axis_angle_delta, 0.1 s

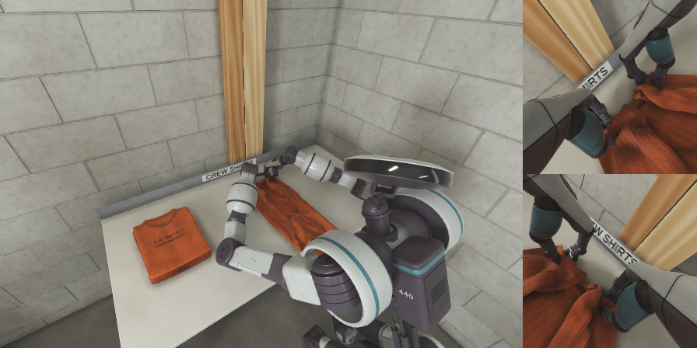R 900 -165 20, 0 0 -100, 95 32 0, 2, tips 23 50 150, 30 73 154, 6 72 153. L 889 4 21, -1 0 -100, -94 33 1, 2, tips 24 -52 150, 30 -73 153, 6 -75 153. Base. Camera -85 572 1004, 66 -44 -61, -54 -84 2

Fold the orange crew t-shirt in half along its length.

right position: -0.3 -0.2 -0.4; rotation: -0.49 0.87 0.04 0.3; gripper: 0.0; thumb: 0.1 1.5 -0.6; index: -0.1 -1.5 -0.5; middle: 0.0 -0.6 -0.2
left position: -0.3 0.2 -0.5; rotation: 0.64 0.77 0.07 0.4; gripper: 0.0; thumb: 0.1 -1.2 -0.4; index: -0.1 1.3 -0.4; middle: 0.0 0.6 -0.1
base: 0.0 0.0 0.0
